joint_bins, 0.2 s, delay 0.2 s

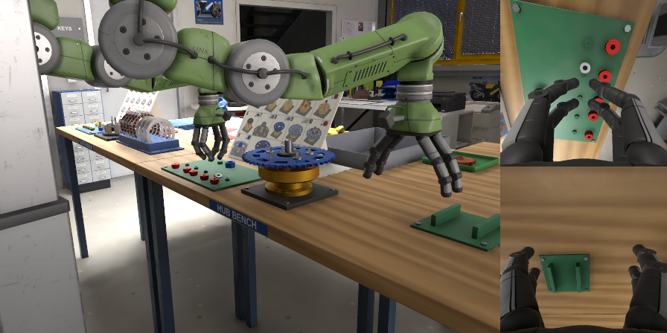R joints 28 -15 77 43 132 132 23, 459 -402 961, 0 -1 -100, 16 99 -1, 126, tips 19 -81 143, 18 80 143, -18 81 143, -18 -81 143. L joints 2 -21 87 28 39 -116 35, 496 207 922, 0 -1 -100, -100 4 0, 13, tips 18 15 147, 18 -15 147, -18 -15 146, -18 15 146. Torso joints 794. Base. Camera -272 -695 1183, 70 67 -25, 69 -72 -3

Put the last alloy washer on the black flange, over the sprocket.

128 128 128 128 128 128 128 255 128 128 128 128 128 128 128 128 128 128 128 128 128 128 128 128 128 128 128 28 128 128 128 128 128 128 128 128 128 128 128 128 128 128 128 128
